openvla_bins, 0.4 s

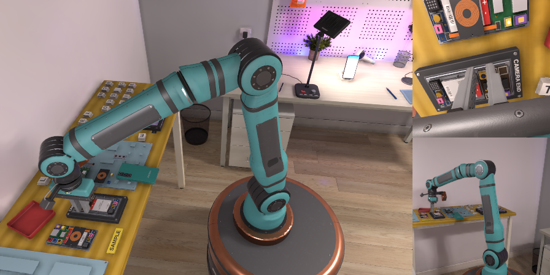R -377 214 898, 0 74 67, -99 -9 9, 15. Camera 809, 0 -74 -67

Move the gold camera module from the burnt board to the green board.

128 133 132 128 128 128 36
